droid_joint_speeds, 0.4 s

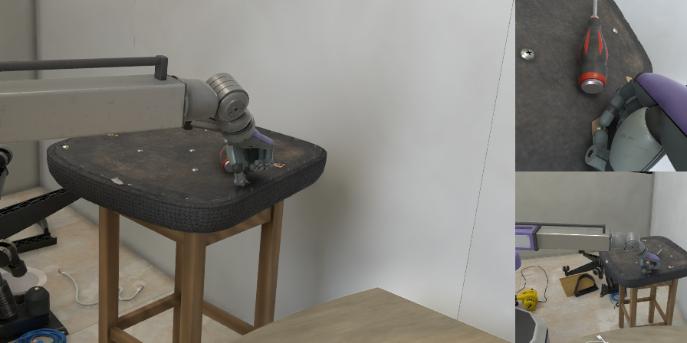R joints -52 88 307 19 -54 -45, 557 728 196, 14 0 -99, 5 100 0, 0, tips 18 37 103, 20 57 103, 6 34 82, -8 30 74, -17 31 66. Torso joints 431. Camera 964 -713 783, -24 90 -35, 96 28 7

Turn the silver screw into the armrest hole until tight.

[-0.20, -0.01, -0.032, -1.35, 0.00, 2.93, 1.00, 0.000, 0.000, 0.000, 0.000, 0.000, 0.000, 0.000, -0.003, -0.012, 0.000, -0.003, -0.011, 0.002, 0.000, -0.007, 0.000]
